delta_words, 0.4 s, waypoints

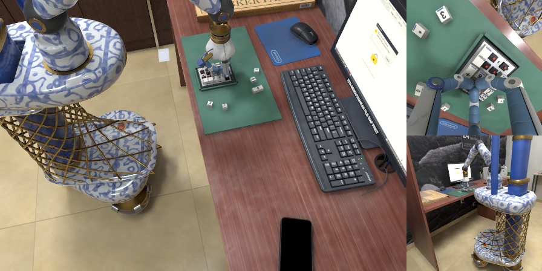R 19 882 791, 0 100 -1, -33 1 94, 5, tips 0 -10 133, 9 5 133, -9 5 133. Base. Camera 1672, -4 85 52, 100 4 0

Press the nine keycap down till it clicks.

R close 5t500506499i494496498m506496498 B500500500
